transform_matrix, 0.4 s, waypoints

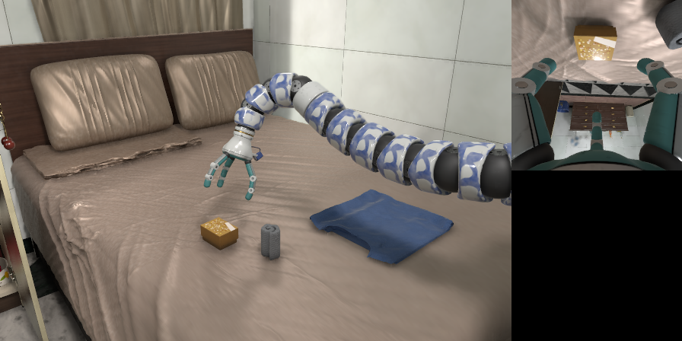R 953 -145 168, 9 47 -88, -77 59 23, 127, tips 0 -72 147, 62 36 146, -61 36 147. Camera 241 713 668, 53 -76 -38, -82 -57 -2
matrix: -0.631 -0.770 0.093 0.953 -0.656 0.594 0.466 -0.145 -0.414 0.233 -0.880 0.168; gripper: 0.127; thumb: 0.000 -0.072 0.147; index: 0.062 0.036 0.146; middle: -0.061 0.036 0.147

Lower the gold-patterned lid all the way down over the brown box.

done
